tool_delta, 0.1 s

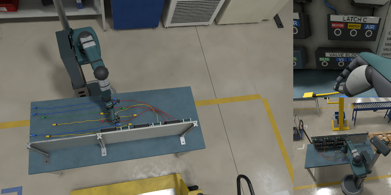R -33 1827 511, 60 77 -21, -22 -9 -97, 0, tips 15 38 125, 16 56 126, 6 43 75. Base. Camera 2802, 10 92 37, 99 -11 0

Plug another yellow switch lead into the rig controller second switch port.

R500500501t500498500i500502500m500500500 B500500500
